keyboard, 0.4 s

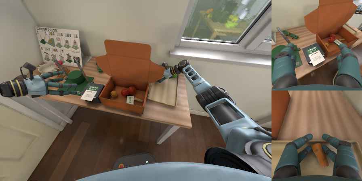R 159 533 560, -73 64 24, 31 0 95, 23, tips 19 -18 131, 19 21 131, -19 22 131, -19 -22 131. L -329 330 312, 55 50 67, 77 0 -64, 112, tips 19 66 131, 19 -66 131, -19 -66 131, -19 66 131. Base. Camera 566, 0 78 62, 100 0 0

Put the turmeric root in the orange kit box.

R> x15 thumb 0 7 0 index 0 -4 1 middle 0 3 0 ring 0 -4 0
